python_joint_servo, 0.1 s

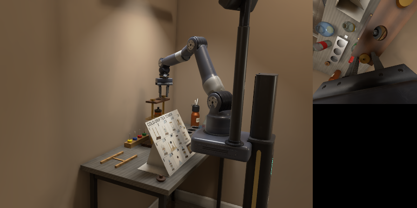R joints 28 39 66 0 76 -165, 522 -243 331, -1 1 -100, 68 73 0, 39. Torso joints 575. Base. Camera -305 1444 614, 46 -87 -18, -88 -47 3
arm.servo_j([0.487, 0.686, 1.148, 0.003, 1.322, -2.879])
arm.gripper.move(0.039)
torso.move(0.575)
base.move(0.000, 0.000, 0.000)

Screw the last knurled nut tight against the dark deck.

arm.servo_j([0.486, 0.686, 1.147, 0.003, 1.323, -2.552])
arm.gripper.move(0.024)
